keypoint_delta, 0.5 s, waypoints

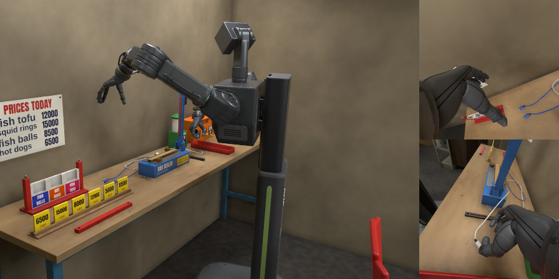R -28 532 2012, 40 90 -16, -72 20 -67, 14, tips 14 21 90, 14 58 91, 6 37 62, -8 33 55, -18 33 50. L -391 274 1575, 0 100 0, 97 0 -25, 81, tips 13 10 103, 18 -89 104, 3 -90 105, -11 -90 102, -24 -88 86. Base. Camera 627, 1 26 97, 100 -4 0

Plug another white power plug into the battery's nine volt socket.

R416431503460511451434506480t500499501i500502500m499500501r500500500l500500500 L500500500 B500500500
